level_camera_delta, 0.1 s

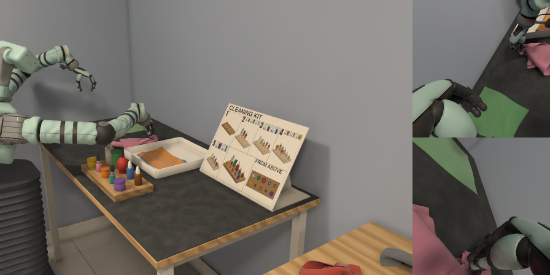R -266 625 1885, 20 97 14, 16 -17 97, 0, tips 11 36 105, 19 39 104, 3 45 108. L -596 418 2007, 0 100 0, -97 0 -26, 40, tips 13 -13 104, 17 -65 105, 4 -66 105. Base. Camera 1461, 0 32 95, 100 0 0

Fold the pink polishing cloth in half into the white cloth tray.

R500500500500500500500t503511497i499497499m501491496 L500500500500500500501t500500500i500500500m500501500 B500500500
